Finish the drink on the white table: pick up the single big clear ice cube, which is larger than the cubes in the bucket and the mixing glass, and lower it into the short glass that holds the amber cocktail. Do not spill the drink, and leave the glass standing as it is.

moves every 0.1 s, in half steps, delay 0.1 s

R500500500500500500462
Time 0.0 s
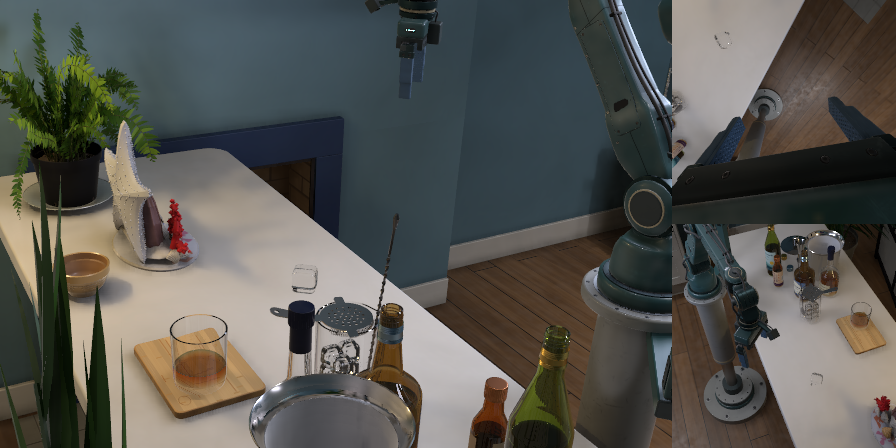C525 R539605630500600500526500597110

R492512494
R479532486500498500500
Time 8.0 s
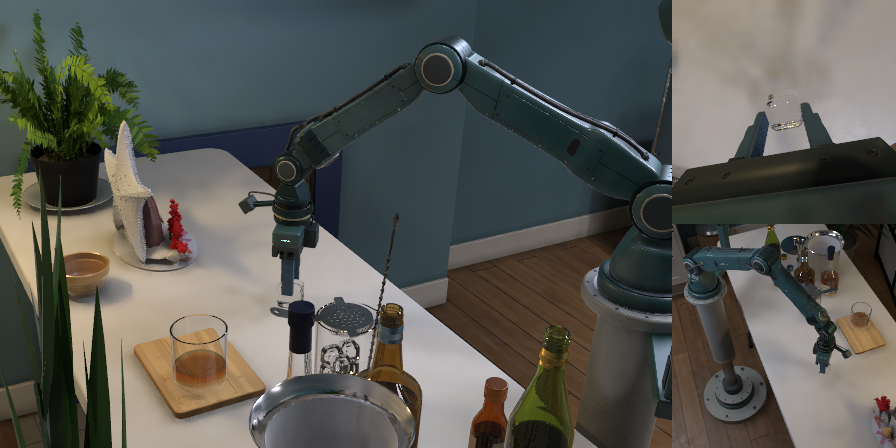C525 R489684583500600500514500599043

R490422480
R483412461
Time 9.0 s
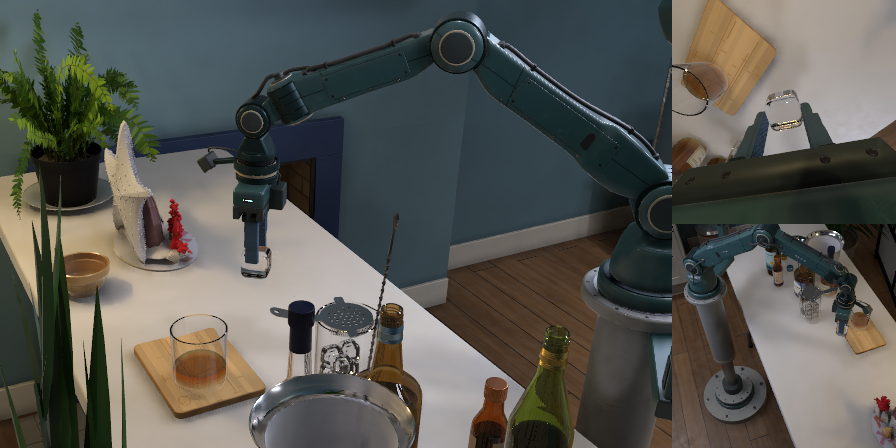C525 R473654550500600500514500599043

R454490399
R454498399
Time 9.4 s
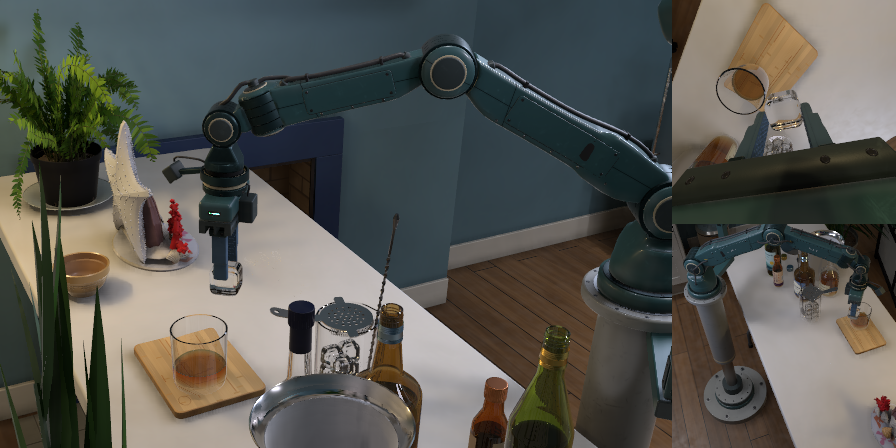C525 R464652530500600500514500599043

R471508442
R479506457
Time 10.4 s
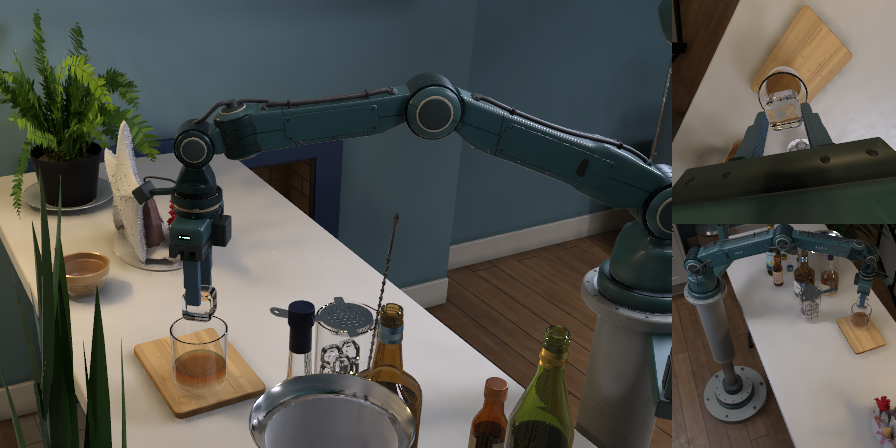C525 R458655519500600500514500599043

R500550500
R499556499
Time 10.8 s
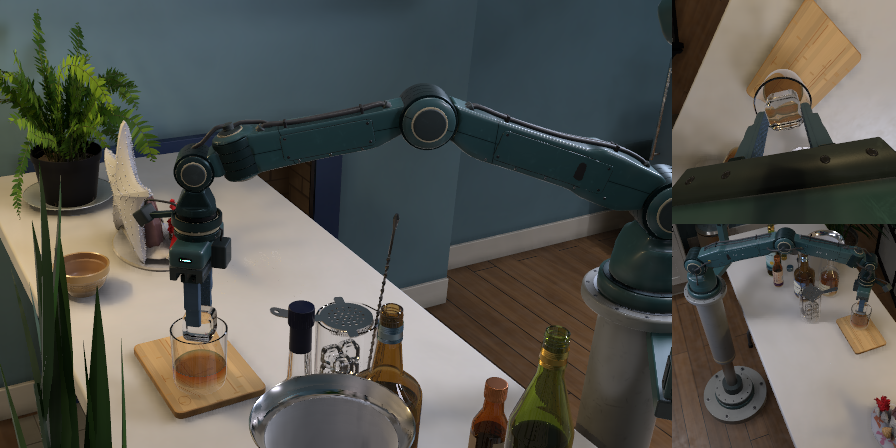C525 R458665518500600500514500599043

R500540500
R500528500
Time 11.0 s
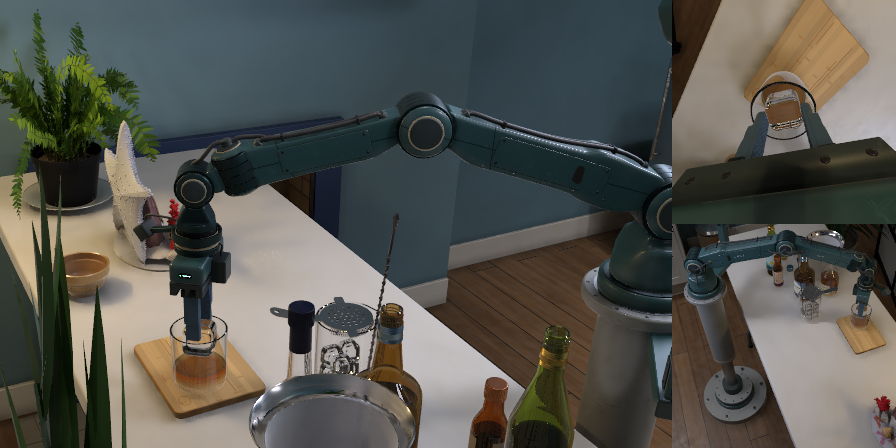C525 R458670518500600500514500599043

R500520500
R500514500
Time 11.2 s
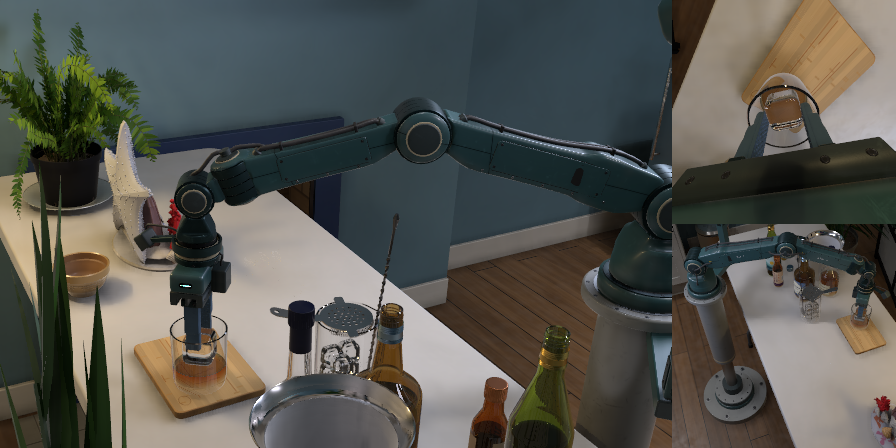C525 R458673518500600500514500599043

R500510500
R500506500
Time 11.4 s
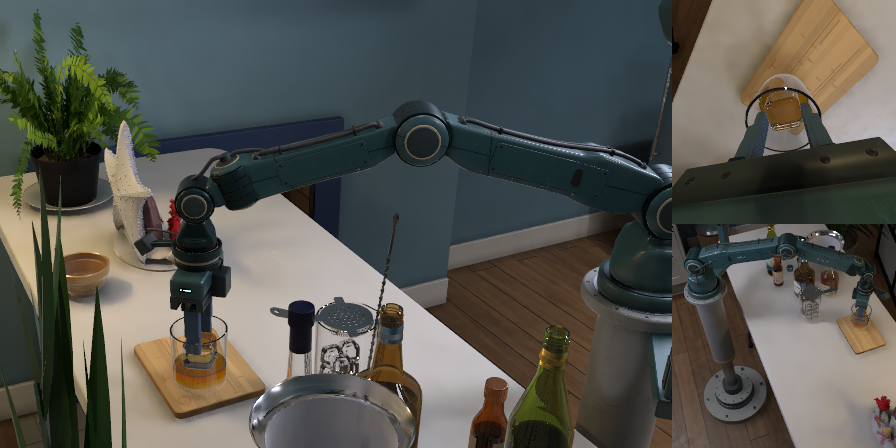C525 R458674518500600500514500599043

hold
hold
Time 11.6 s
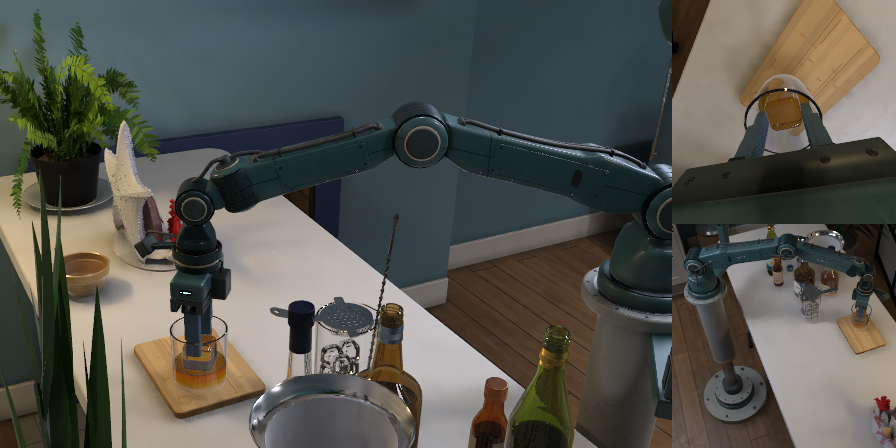C525 R458675518500600500514500599043

hold
R500500500500500500510
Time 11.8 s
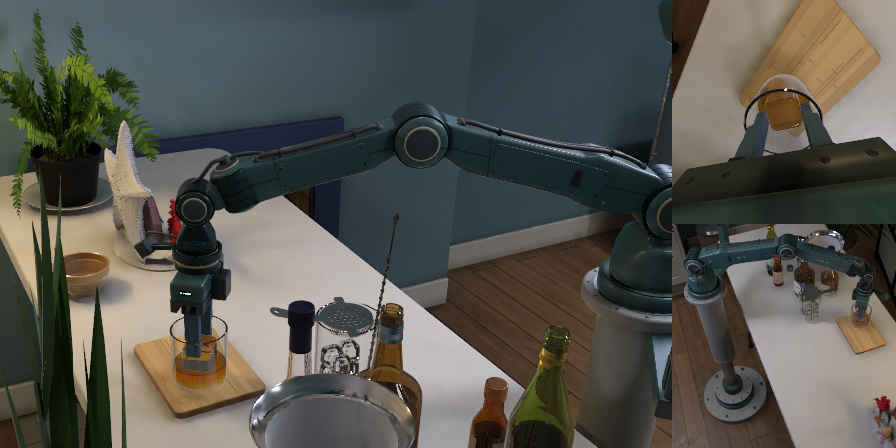C525 R458675518500600500514500599043

R500500500500500500504
hold
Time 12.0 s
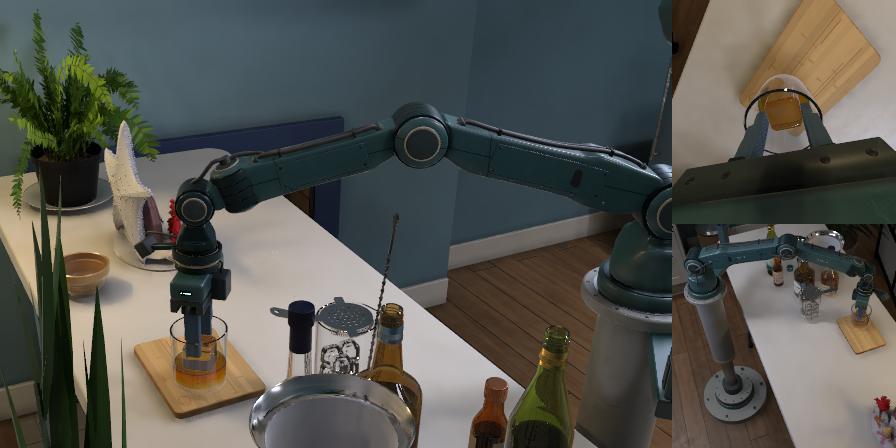C525 R458675518500600500514500599043

hold
hold
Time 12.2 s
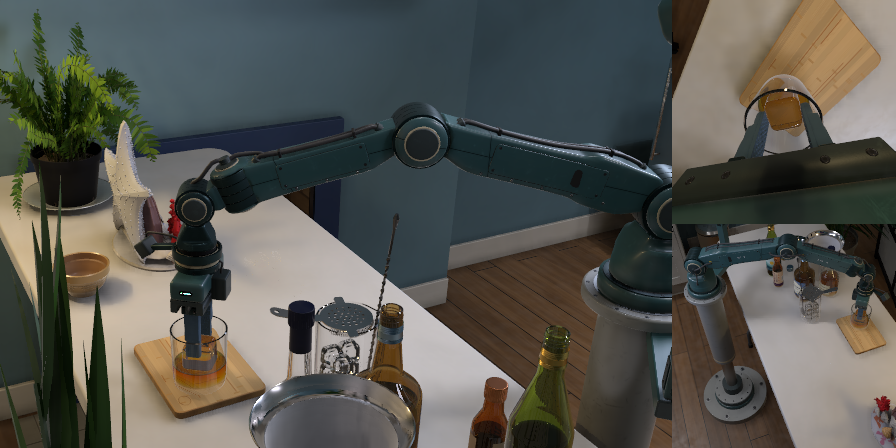C525 R458675518500600500514500599047

hold
hold
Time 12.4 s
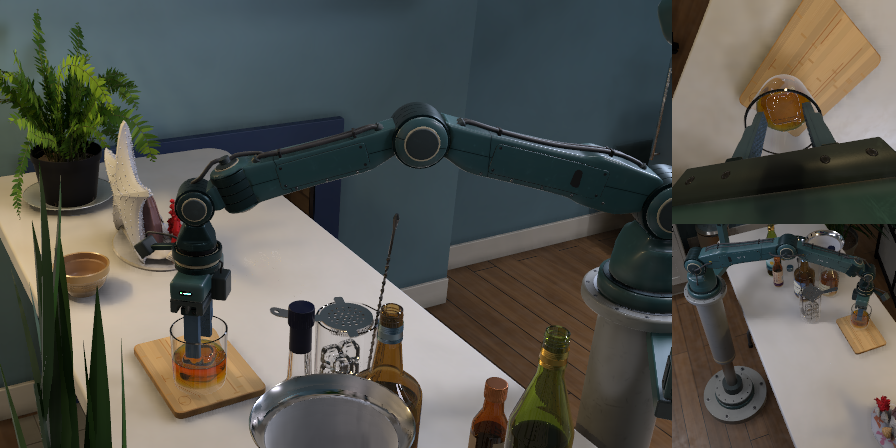C525 R458675518500600500514500599047

hold
R500486500
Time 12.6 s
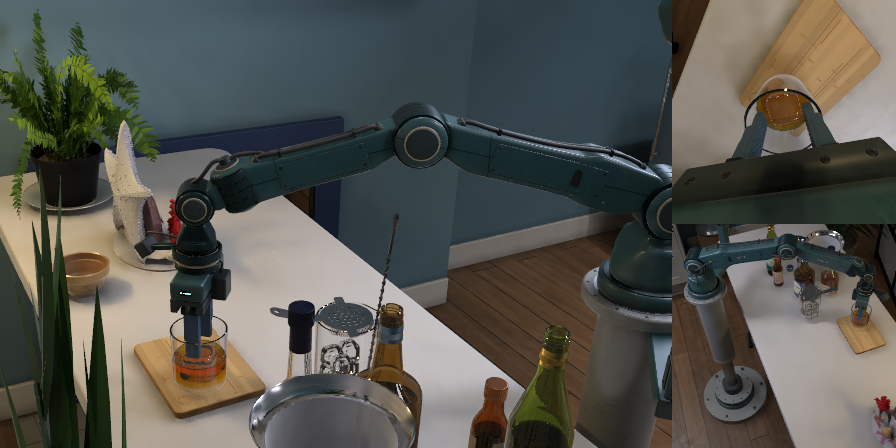C525 R458675518500600500514500599047

R500470500
R499454501
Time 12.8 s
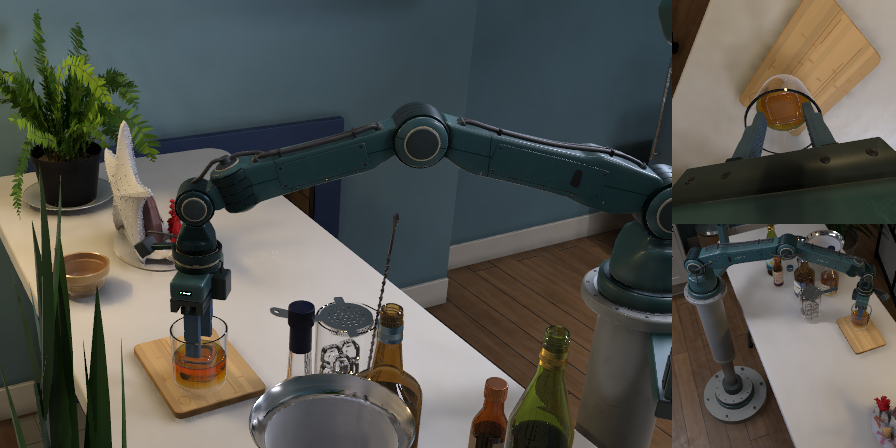C525 R458673518500600500514500599047

R500444500
R500428500
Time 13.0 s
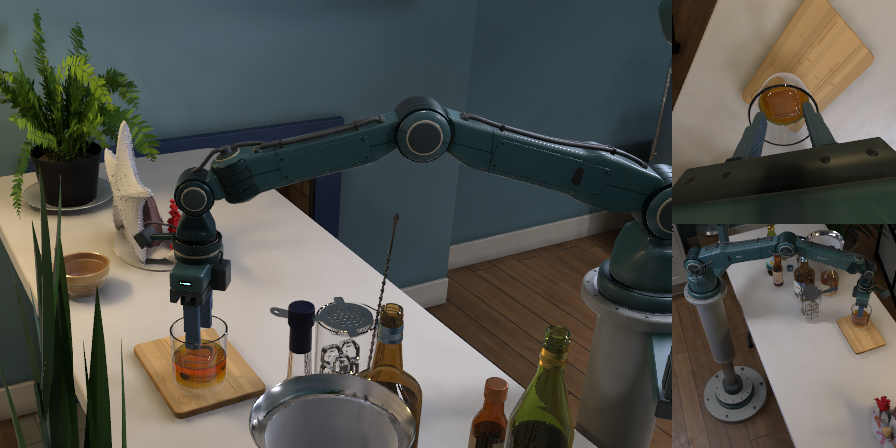C525 R458668518500600500514500599047

R500418500
R500414500
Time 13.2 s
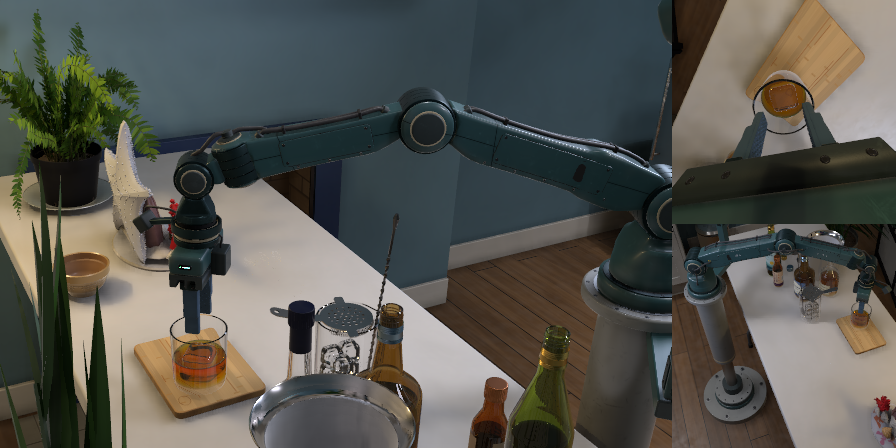C525 R458660518500600500514500599047

R500420500
R500434500
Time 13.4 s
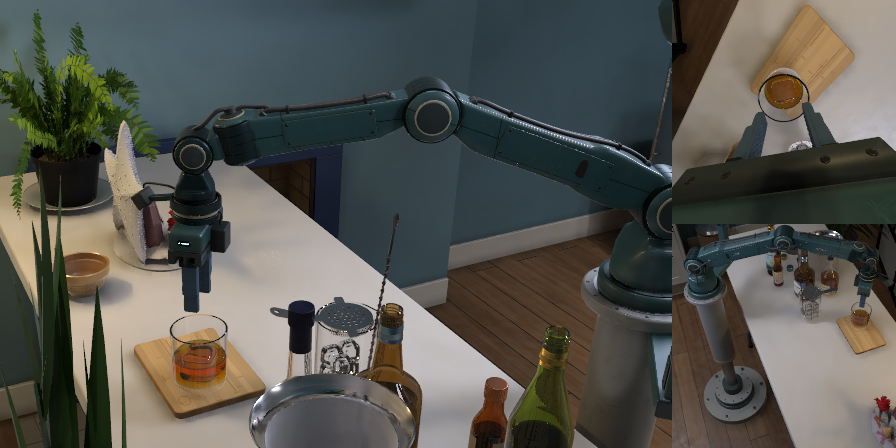C525 R458652518500600500514500599047

R500450500
R500472500
